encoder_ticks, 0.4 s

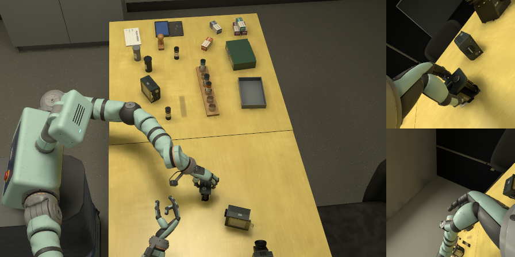R joints 42 102 -19 104 -116 -60 0, 571 -281 1002, -22 85 48, 97 24 2, 18, tips 13 18 105, 13 61 106, 6 36 62. L joints 121 16 -65 56 74 -86 82, 731 -129 806, 13 -2 -99, -97 19 -14, 44, tips 13 -11 104, 18 -68 105, 4 -68 106. Torso joints 29. Camera 565 -933 2258, 8 59 -80, 99 -11 2
2522,3207,1836,3234,725,1365,2046,18,13,18,105,13,61,106,6,36,62,3420,2233,1313,2685,2886,1064,2981,44,13,-11,104,18,-68,105,4,-68,106,29

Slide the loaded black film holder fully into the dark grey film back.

2522,3207,1836,3234,725,1366,2046,18,13,17,105,13,61,106,6,36,62,3420,2233,1313,2685,2886,1064,2981,20,13,-16,104,18,-60,105,4,-61,106,29
